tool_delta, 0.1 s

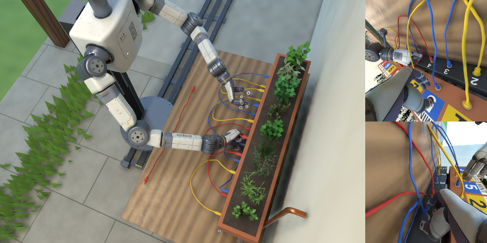R 155 1390 516, 70 66 -28, 37 0 93, 2, tips 18 34 107, 19 57 109, 7 45 63, -10 43 56, -22 42 51. L 195 1252 693, 95 16 -28, 32 -55 77, 27, tips 15 -26 124, 24 -68 125, 6 -68 125, -10 -40 66, -21 -39 59. Base. Camera 1422, -9 90 42, 99 10 0

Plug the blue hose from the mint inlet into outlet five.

R496499504500500500498t504529478i506474478m500499501r500500500l500500500 L501499501500500500501t500500500i500500500m500500500r500500500l500500499 B500500500
